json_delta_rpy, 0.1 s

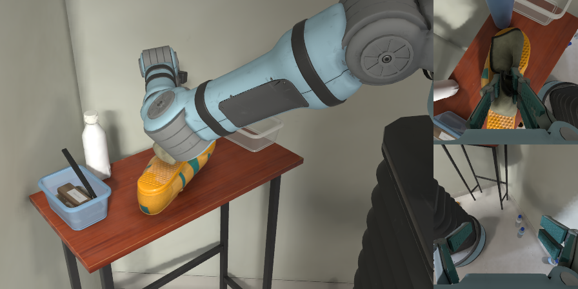R 420 -306 29, 26 73 -63, 93 -37 -4, 120. L 429 510 118, 40 -6 -92, -22 -98 -3, 20. Camera -495 345 660, 86 7 -51, 9 -100 0

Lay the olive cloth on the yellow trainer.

{"left": {"position": {"x": -0.7, "y": -0.7, "z": -1.0}, "rotation": {"roll": 0.1, "pitch": 0.3, "yaw": -0.3}, "grip": 0.15}}
